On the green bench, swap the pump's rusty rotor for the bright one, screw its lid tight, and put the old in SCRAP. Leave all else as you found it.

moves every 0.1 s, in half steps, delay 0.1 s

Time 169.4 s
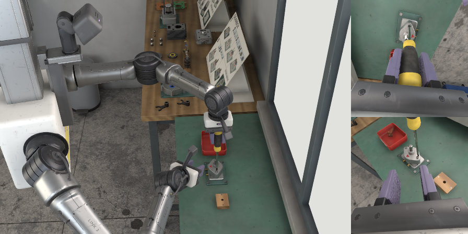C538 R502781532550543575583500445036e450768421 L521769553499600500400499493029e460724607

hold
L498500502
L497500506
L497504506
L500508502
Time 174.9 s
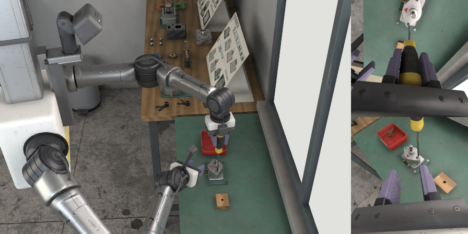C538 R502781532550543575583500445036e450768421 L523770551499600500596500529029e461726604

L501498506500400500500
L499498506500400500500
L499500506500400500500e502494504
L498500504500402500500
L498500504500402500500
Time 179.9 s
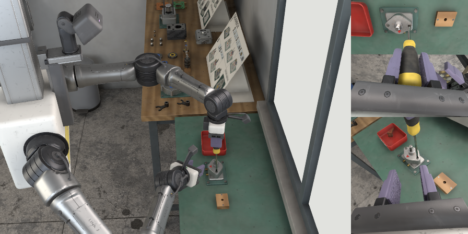C538 R502781532550543575583500445036e450767421 L520772552499600501484501401029e461726607

L500498498
L502492496498494500500
L502490496498462500500
L505492494498426500500
L504498498500406500500
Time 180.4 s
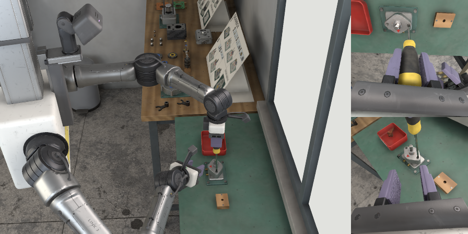C538 R502781532550543575583500445036e450767421 L521770551499600500502500400029e461726606

L504500498500400500500e501496494
L504500498500400500500
L506498501500402500500
L504500498502402500500
L504500498502400500500e499496494
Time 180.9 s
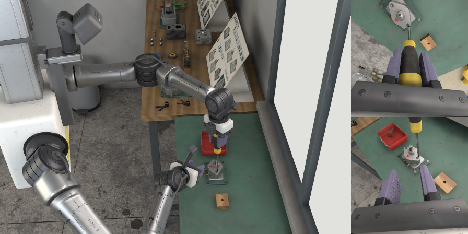C538 R502781532550543575583500445036e450767421 L522770551499600500572500431029e461725605

L504500500500400500500
L506498505500400500500
L503500506500400500500e500496502
L502500504500400500500
L504500504500402500500
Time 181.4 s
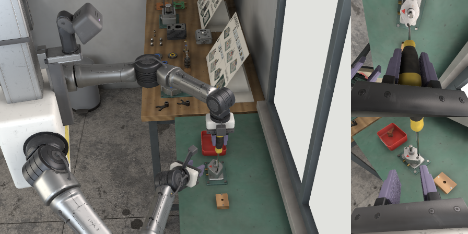C538 R502782532550543575583500445036e450768421 L523770551499600500598501521029e461725604

L502498504500402500500
L502500502502400500500e498496500
L500500502502400500500
L500500504500400500500
L500498504500400500500
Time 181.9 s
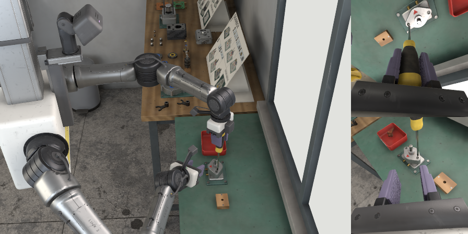C538 R502781532550543575583500445036e450768421 L523770552499600501554500584029e461725604

L497500506500400500500e499496508
L496500504500402500500
L498500504500400500500
L496500502500400500500
L496498502500400500500e499492506
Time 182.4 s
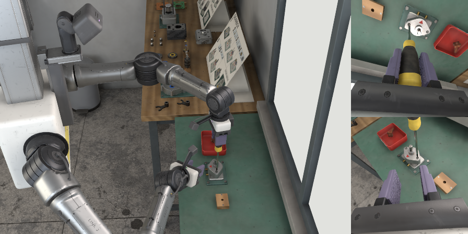C538 R502781532550543575583500445036e450767421 L523770553499600500461500592029e461725606

L496500504500402500500
L496500502500400500500
L494500499500400500500
L494500497500400500500
L496502498500406500500e500494502
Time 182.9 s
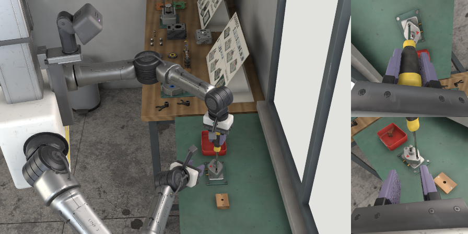C538 R502781532550543575583500445036e450767421 L521770554499600500407499536029e460724608

L498510500500440500500
L500514500500482500500
L502514500500536500500
L502512500500576500500
L502510500500596500500
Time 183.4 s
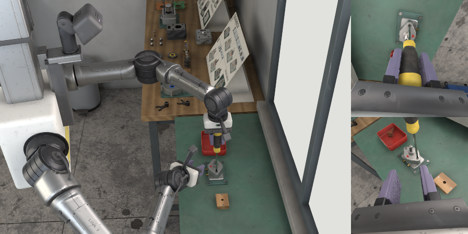C538 R503781532550543575583500445036e450767421 L521772554499600500400499502029e460724608

L504510500500600500500
L504508500500602500500e503502492
L504508500500602500500e501502494
L502508500500602498500e502500496
L502508498500602498500e500506498
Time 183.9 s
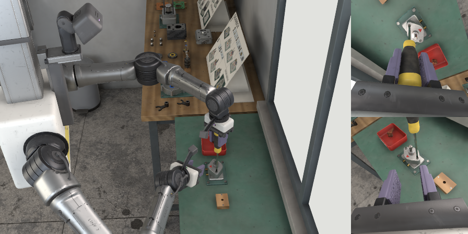C538 R502781532550543575583500445036e450767421 L522772553499600500437499578029e460725607

L502508498500602498500e503504494
L506508499500600500500e501504490
L506508499500600500500e501502490
L504508496500602498500
L500508496500602496500
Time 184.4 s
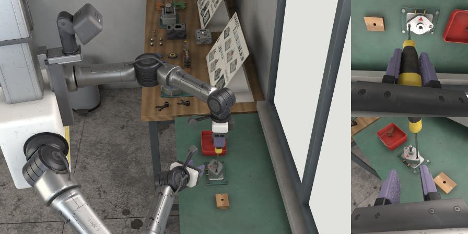C538 R502781532550543575583500445036e450768421 L523772553498600500520501598029e461725605

L501508494500602496500
L500508498498602496500
L500508498498600496500e499498506
L498508498498600496500
L499508494500602496500
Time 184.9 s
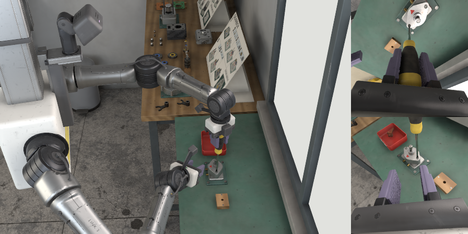C538 R502781532550543575583500445036e450768421 L523772552498600500588502547029e461726604

L502508498498602498500
L500508498498602498500
L496508500496602496500e501502512
L496508496498602496500e497500512
L498508500496600498500e499502510
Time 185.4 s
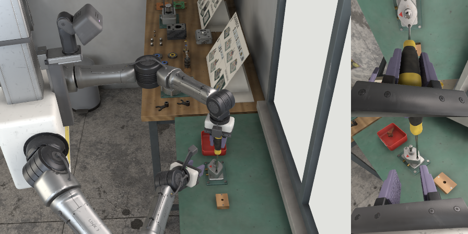C538 R502781532550543575583500445036e450768421 L522772551498600501588502453029e461726604

L498508498498600498500e499504506
L498508500496602498500e499508512
L498508500496602498500e499508510
L498508502496602498500e499502512
L498508502496596498500
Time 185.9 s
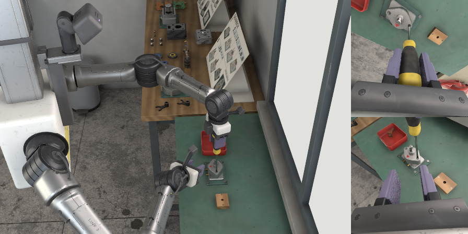C538 R502781532550543575583500445036e450767421 L521772552498600501521501402029e461726605

L498508500496564498500
hold
L498508496498506498500
hold
hold
